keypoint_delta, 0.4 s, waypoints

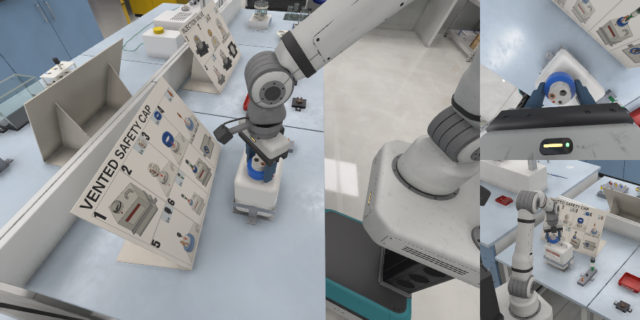R 45 409 331, 0 100 0, -55 0 83, 57. Base. Camera 582, 0 76 65, 100 0 0

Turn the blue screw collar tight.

R501499499504500491495500511 B500500500
